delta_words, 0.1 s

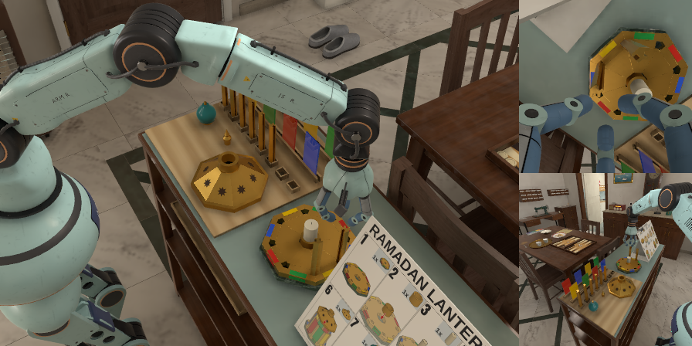R 158 875 692, 1 100 0, -70 0 71, 30, tips 0 -23 146, 20 11 147, -20 12 147. Base. Camera 1052, -1 74 67, 100 1 0

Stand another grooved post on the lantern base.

R left 19 up 12 away 43 cw 12 open 1t500500500i500500500m499500500 B500500500
